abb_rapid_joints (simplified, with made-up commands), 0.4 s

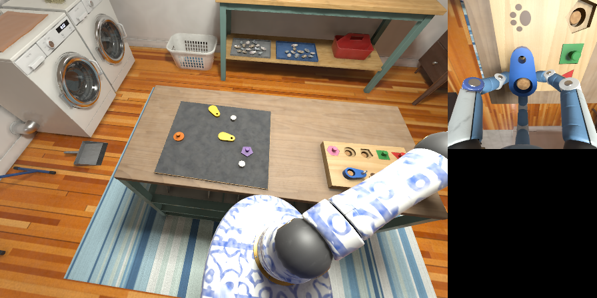R joints 53 63 -13 49 14 69 -33, 394 -531 110, 1 2 -100, 86 -51 0, 42, tips 0 -30 146, 27 16 146, -22 14 145. Torso joints 543. Base. Camera 8 159 777, 52 6 -85, 12 -99 0
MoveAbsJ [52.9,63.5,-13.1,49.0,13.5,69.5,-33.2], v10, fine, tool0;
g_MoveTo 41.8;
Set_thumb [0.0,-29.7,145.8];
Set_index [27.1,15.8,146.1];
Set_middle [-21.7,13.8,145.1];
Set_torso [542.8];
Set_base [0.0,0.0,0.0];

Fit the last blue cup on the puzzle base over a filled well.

MoveAbsJ [53.1,65.3,-12.9,48.5,13.7,68.4,-33.0], v50, fine, tool0;
g_MoveTo 27.2;
Set_thumb [0.0,-6.1,135.6];
Set_index [-3.3,-3.9,129.1];
Set_middle [4.0,0.4,131.1];
Set_base [0.0,-0.1,0.0];
